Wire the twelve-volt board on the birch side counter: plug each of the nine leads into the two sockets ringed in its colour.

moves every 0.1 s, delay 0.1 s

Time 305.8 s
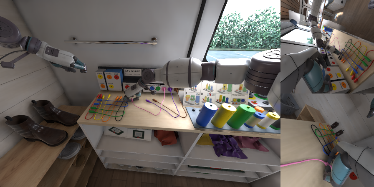C535 R486612386492592539402500481001t525543632i527573634m509556578e605526316 L417552374506577564400500509014t524466633i526417635m509446593e335536251 E500535

R501505501517500503500
R501505501514499502500e500481497
R501505501512499502500e502492498
R501505501512499502500e508507497 Le500501500
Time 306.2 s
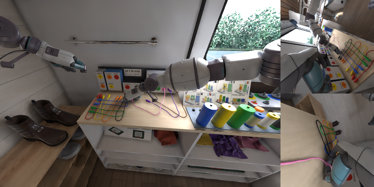C535 R485612387489582556402500481001t524543632i527573634m509556579e606519314 L417551374506577564400500509014t524466633i526417635m509446593e335536251 E500535

R500505500512499502500e517528496
R500505500513500502500e524549494
R501504501510500502500e523548493
R501504502506500501500e512530496
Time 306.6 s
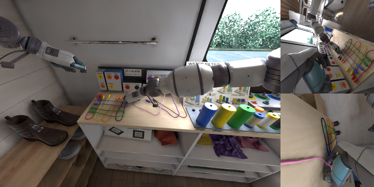C535 R485612387486570570402500481001t524543632i527572634m509556579e614532312 L417552374506577564400500509014t524466633i526417635m509446593e335536251 E500535

Re503512499
hold
hold
hold
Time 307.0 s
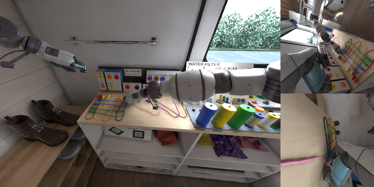C535 R486611387485568572402500480002t524543633i527573634m509556579e615534311 L417552374506577564400500509014t524466633i526417635m509446593e335536251 E500535

R500498502t501508498i501494498m500499501
R500491502500501499500t502513495i502489495m500499502
R499479502500502497500t503518491i503484491
R499468501499502495500t502514493i502487493m500500499
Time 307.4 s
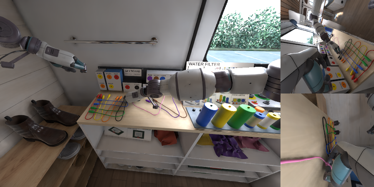C535 R486608387487569572402501482000t524544633i527573635m509555580e615530311 L417552374506577564400500509014t524466633i526417635m509446593e335536251 E500535

R499458501498504492500t502510495i502490495m500501498
R500454501496506489500t502508496i502492496e477437499
R508456502495507486500t502510495i502490495
R517460503495507484500t502512494i502489494
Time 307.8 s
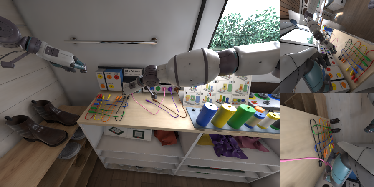C535 R487591387502572569402514488000t524544633i527573635m509556578e608508310 L417552374506577564400500509014t524466633i526417635m509446593e335536251 E500535

R530471503495508484500t502514493i502487493e495474493
R538481504495508484500t503516492i503485492e503486493
R544492504495508485500t503517491i503484491e505492494
R544494505495507485500e508501496
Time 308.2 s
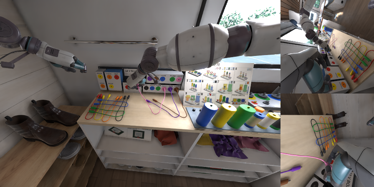C535 R502582388524574563406534496000t524544633i527573635m509556578e607499307 L417552374506577564400500509014t524466633i526417635m509446593e335536251 E500535

R544498504495507485500t503518491i503483490
R545499505496507486500
R545498505496507486500e506498496
R546498505496507486500e507505498
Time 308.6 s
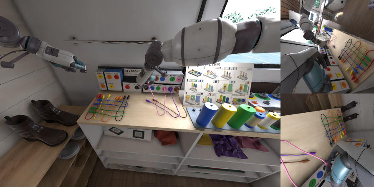C535 R521581390543571556414551501000t523544633i527573635m509556578e611499305 L417552374506577564400500509014t524466633i526417635m509446593e335536251 E500535

R545499505496507486500
R546500505496507485500
R545498505496507485500
R545499505496507485500e503504500
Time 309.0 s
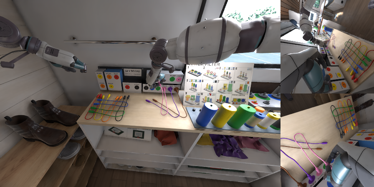C535 R538580391559565548424565505000t524544633i527573635m509556578e613500304 L417552374506577564400500509014t524466633i526417635m509446593e335536251 E500535

R545499505497507486500e504508501
R547501505497507486500e502505501
R545500505497506486500e499498500
R541499504497506486500e501504501
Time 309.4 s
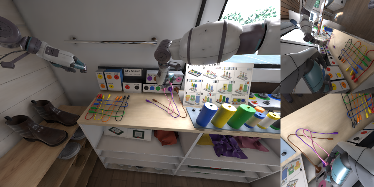C535 R557579392574554539439579508000t524544633i527573635m509556578e614501304 L417552374506577564400500509014t524466633i526417635m509446593e335536251 E500535

R533499503497505489500e503512503
R526501503498504492500e502511503
R520501503499503494500
R515501502499502495500t503514493i503486492
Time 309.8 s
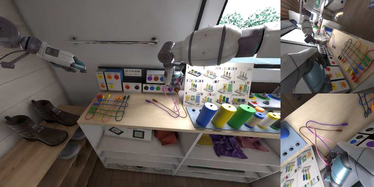C535 R570579393583545532450586508000t524544633i527573635m509556578e616504304 L417552374506577564400500509014t524466633i526417635m509446593e335536251 E500535

R508499501t502510496i502489495m500500499
R503500500500501498500t502508497i501492496
R500500500
Rm500500501
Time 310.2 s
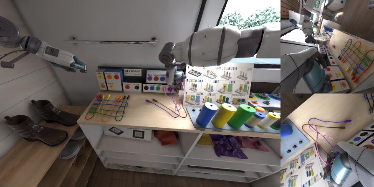C535 R573578393586542531454588508000t524544633i527573635m509556577e616504304 L417552374506577564400500509014t524466633i526417635m509446593e335536251 E500535

hold
hold
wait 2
R499501505498500500500
R498502509497500500500
